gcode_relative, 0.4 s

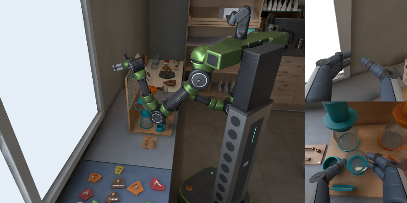R 415 222 88, 45 55 -70, 77 -63 0, 43, tips 0 -30 145, 12 31 147, -12 29 147. L 596 469 477, 85 40 -34, 43 -90 0, 24, tips 0 21 145, 12 -20 146, -12 -21 147. Base. Camera -706 1101 1075, 70 -49 -52, -58 -81 -1

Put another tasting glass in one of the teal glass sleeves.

T1 G91 G1 X0.3 Y0.4 Z-5.7 A0.0 B0.0 C0.0 S28.0
